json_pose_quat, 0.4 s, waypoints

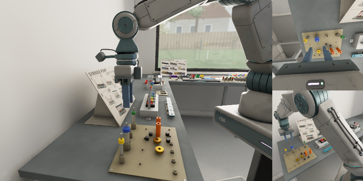R 635 18 190, -1 0 -100, -34 -94 0, 35. Camera 679 421 338, -17 -95 -26, -98 18 -1
{"arm": {"position": [0.635, 0.018, 0.190], "rotation": [0.001, 0.985, -0.174, -0.006], "gripper": 0.035}}

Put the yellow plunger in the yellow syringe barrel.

{"arm": {"position": [0.666, 0.076, 0.122], "rotation": [0.000, 0.985, -0.174, -0.004]}}
